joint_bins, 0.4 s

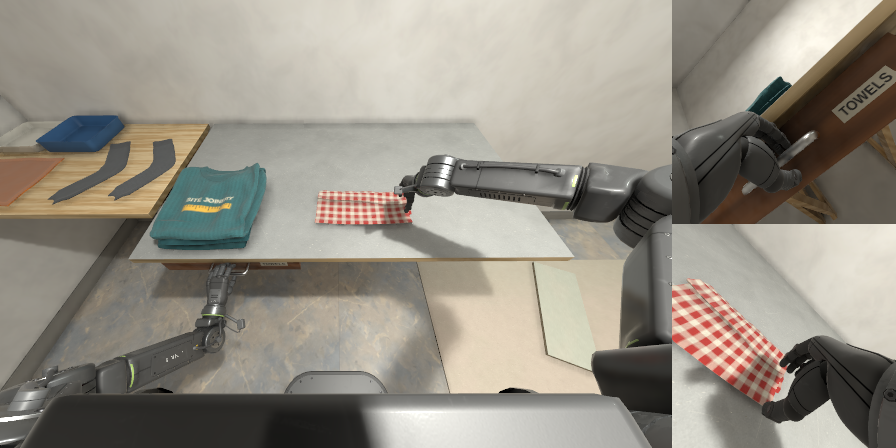R joints 94 47 -113 100 51 -51 72, 586 -202 921, 0 0 -100, 100 1 0, 50, tips 13 8 104, 18 71 106, 3 71 105, -11 71 102, -23 73 92. L joints 9 48 -68 70 -97 -68 159, 455 338 723, 87 0 -50, -50 0 -87, 30, tips 12 -18 104, 17 -60 105, 3 -61 105, -10 -61 102, -23 -63 92. Torso joints 737. Base. Head 0 52. Camera 129 0 1400, 61 0 -79, 0 -100 0

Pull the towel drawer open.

128 128 128 128 128 128 128 158 128 128 128 128 128 128 128 128 128 128 128 128 128 128 128 128 128 128 128 128 128 128 62 128 125 128 128 133 128 128 133 128 128 133 128 128 133 128 128 128 128 128 128 128
